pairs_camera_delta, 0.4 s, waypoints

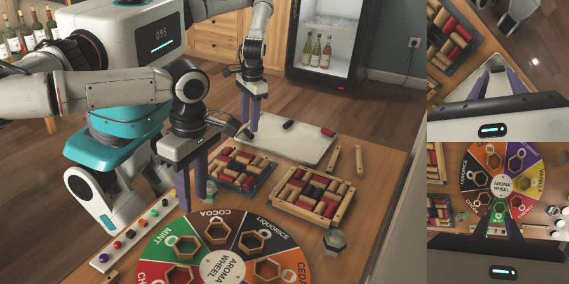R -41 117 737, 1 84 55, -59 44 -67, 40. L 120 -60 1211, 1 83 55, -40 -50 77, 52. Base. Camera 668, -1 -84 -55

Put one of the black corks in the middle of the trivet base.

R: position x=+0 y=+0 z=+0 | L: position x=+0 y=+17 z=+11 rotation rx=-0.2 ry=+0.0 rz=-0.1 | base forward=+0 left=+0 turn_left=+0.0
